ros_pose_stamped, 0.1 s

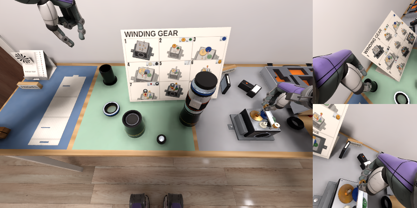R 393 -413 117, -1 0 -100, 95 -31 -1, 4, tips 17 36 124, 25 57 126, 5 53 124, -10 43 56. L 480 220 324, 0 0 -100, -87 50 0, 11, tips 15 -28 124, 15 -65 126, 6 -44 74, -10 -40 66. Base. Head 0 57. Camera 138 0 524, 54 0 -84, 0 -100 0
right_pose: {position: {x: 0.3933, y: -0.4125, z: 0.1172}, orientation: {x: -0.808, y: -0.589, z: 0.003, w: 0.002}}
right_gripper: {position: 0.0037}
right_thumb: {thumb_x: 0.0170, thumb_y: 0.0360, thumb_z: 0.1240}
right_index: {index_x: 0.0250, index_y: 0.0567, index_z: 0.1260}
right_middle: {middle_x: 0.0047, middle_y: 0.0527, middle_z: 0.1238}
right_ring: {ring_x: -0.0100, ring_y: 0.0432, ring_z: 0.0562}
left_pose: {position: {x: 0.4803, y: 0.2199, z: 0.3236}, orientation: {x: -0.501, y: 0.866, z: -0.001, w: 0.002}}
left_gripper: {position: 0.0111}
left_thumb: {thumb_x: 0.0151, thumb_y: -0.0285, thumb_z: 0.1241}
left_index: {index_x: 0.0150, index_y: -0.0653, index_z: 0.1255}
left_middle: {middle_x: 0.0063, middle_y: -0.0437, middle_z: 0.0740}
left_ring: {ring_x: -0.0099, ring_y: -0.0402, ring_z: 0.0656}
base: {forward: 0.0000, left: 0.0000, turn_left: 0.000}
head: {pan: 0.000, tilt: 0.996}

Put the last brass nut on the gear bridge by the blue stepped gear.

right_pose: {position: {x: 0.3955, y: -0.4115, z: 0.1172}, orientation: {x: -0.916, y: -0.400, z: -0.001, w: 0.000}}
right_gripper: {position: 0.0000}
right_thumb: {thumb_x: 0.0159, thumb_y: 0.0552, thumb_z: 0.1169}
right_index: {index_x: 0.0215, index_y: 0.0445, index_z: 0.1218}
right_middle: {middle_x: 0.0050, middle_y: 0.0427, middle_z: 0.1181}
right_ring: {ring_x: -0.0100, ring_y: 0.0429, ring_z: 0.0566}
left_pose: {position: {x: 0.4807, y: 0.2199, z: 0.3232}, orientation: {x: -0.501, y: 0.866, z: -0.001, w: 0.002}}
left_gripper: {position: 0.0116}
left_thumb: {thumb_x: 0.0152, thumb_y: -0.0278, thumb_z: 0.1241}
left_index: {index_x: 0.0148, index_y: -0.0654, index_z: 0.1255}
left_middle: {middle_x: 0.0062, middle_y: -0.0439, middle_z: 0.0737}
left_ring: {ring_x: -0.0099, ring_y: -0.0404, ring_z: 0.0654}
base: {forward: 0.0001, left: 0.0000, turn_left: 0.000}
head: {pan: 0.002, tilt: 0.996}
